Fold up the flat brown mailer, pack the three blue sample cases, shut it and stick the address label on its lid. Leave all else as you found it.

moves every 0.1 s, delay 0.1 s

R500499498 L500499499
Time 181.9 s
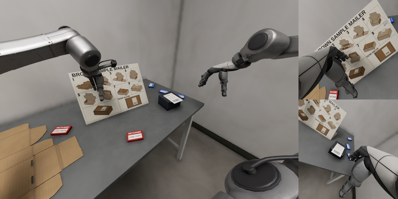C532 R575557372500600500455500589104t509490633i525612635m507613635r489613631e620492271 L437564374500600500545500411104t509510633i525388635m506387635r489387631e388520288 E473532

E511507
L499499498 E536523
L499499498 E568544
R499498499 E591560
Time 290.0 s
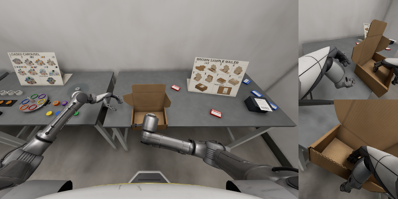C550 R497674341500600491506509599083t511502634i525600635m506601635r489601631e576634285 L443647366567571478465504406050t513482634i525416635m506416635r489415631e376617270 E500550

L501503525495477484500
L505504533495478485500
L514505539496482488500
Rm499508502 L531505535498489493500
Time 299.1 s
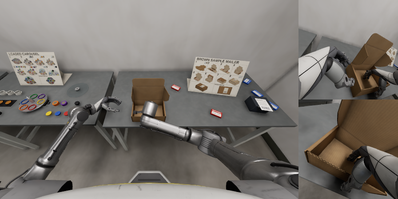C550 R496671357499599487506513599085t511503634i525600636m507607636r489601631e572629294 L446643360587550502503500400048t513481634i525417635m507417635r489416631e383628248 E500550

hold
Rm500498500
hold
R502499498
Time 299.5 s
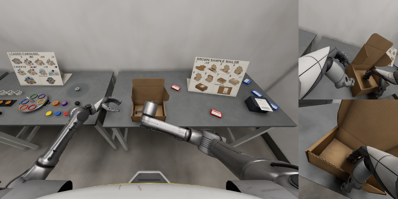C550 R496671357499599486506514599082t511502634i525600636m507600635r489601631e572629294 L446643360587550502503500400048t513481634i525417635m507417635r489416631e383628248 E500550

R503499498
R502499498
hold
hold
R501499499
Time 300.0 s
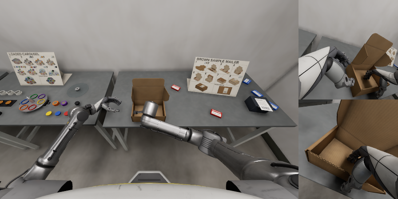C550 R497671357499599486506514599082t511502634i525600636m507600635r489601631e573629294 L446643360587550502503500400048t513481634i525417635m507417635r489416631e383628248 E500550

R501490498 L502498496501501507500
R501472496 L504496491502504519500
R501458494e500492511 L505493487503506528500
R502454493e499490514 L506493485503507531500
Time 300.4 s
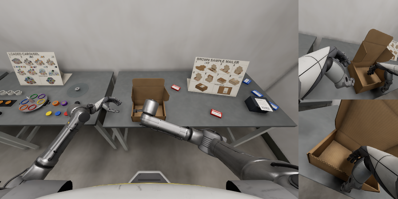C550 R497664356499599487506514599082t511502634i525600636m507600635r489601631e573629295 L447643358577564501499502400048t513481634i525417635m507417635r489416631e382628248 E500550

R509458493500499500500e505491511 L506493485503507532500
R520466492501497500500 L506495486503507532500
R532476492502495500500 L507493486503507532500
R541486492502494500500 L508492486503507532500
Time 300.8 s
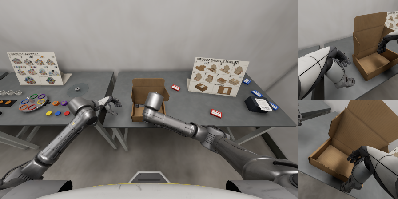C550 R502648353499599488504512599082t511502634i525600636m507600635r489601631e576626298 L447642352542591498489503401048t513481634i525417635m507417635r489416631e379624254 E500550

R545492492503494500500 L507484491504506529500
R546493493503494500500e548491483 L505472500505505524500
R546494493503493500500 L502458510506504516500
R545494493503493500500 L499447519507502507500
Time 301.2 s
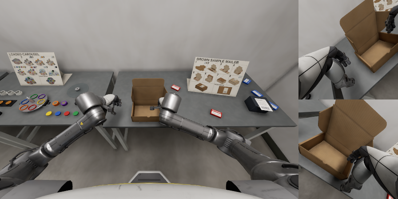C550 R520645351500600492495508600082t511502634i525600636m507600635r489601631e593624292 L447634351505600503480504402048t513481634i525417635m507417635r489416631e378620268 E500550

R545494492503494500500 L498441525507501501500
R545493492503494500500 L497439527507500499500
R546494493503494500500 L497439527508500498500
R546494493503493500500e546475470 L497440527508500498500
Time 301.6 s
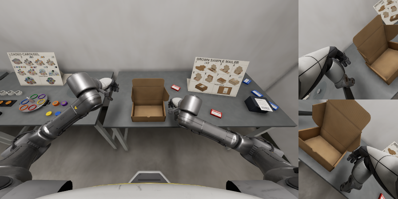C550 R538643348500600497485503599082t511502634i525600636m507600635r489601631e612618282 L446611362503599513479514403048t513481634i525417635m507417635r489416631e378611284 E500550

R535495494503495500500e536478476 L498452520506500499500
R518497496 L499475510
L499494502
R499500499500500500500 L498500499501500499500
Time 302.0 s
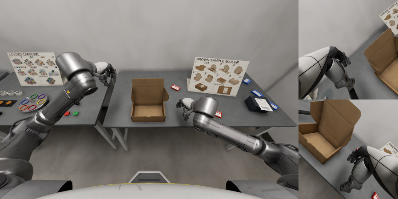C550 R550641347500600500480500598082t511502634i525600636m507600635r489601631e626610272 L445595369504598520479520404048t513481634i525417635m507417635r489416631e378603295 E500550

hold
hold
R500499499 B500498501
B500493503
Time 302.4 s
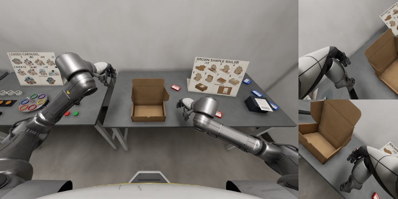C550 R550641347500600500480500598082t511502634i525600636m507600635r489601631e626610272 L445595369505598521480521404048t513481634i525417635m507417635r489416631e378603294 E500550

B501486505
B501478508
B501470511
B502463514
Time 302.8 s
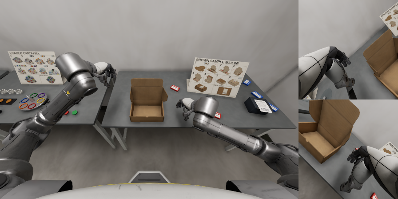C550 R550641347500600500480500598082t511502634i525600636m507600635r489601631e626610271 L445595369505598520480521404048t513481634i525417635m507417635r489416631e378603295 E500550

B503456516
B503450518
B503444521
B503439523
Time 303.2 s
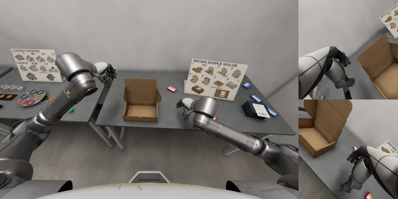C550 R550641347500600500480500598082t511502634i525600636m507600635r489601631e627610272 L445595369505598520480521404048t513481634i525417635m507417635r489416631e379603294 E500550

B504435524
B504431525
B505428526
B505426528
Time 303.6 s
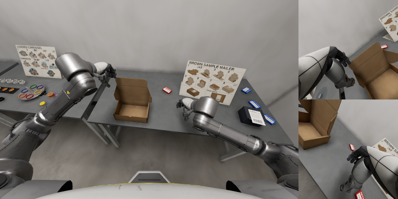C550 R550641347500600500480500598082t511502634i525600636m507600635r489601631e623610271 L445595369505598521480521404048t513481634i525417635m507417635r489416631e375603295 E500550

B505424528
B505424528
B505425528
B505426528
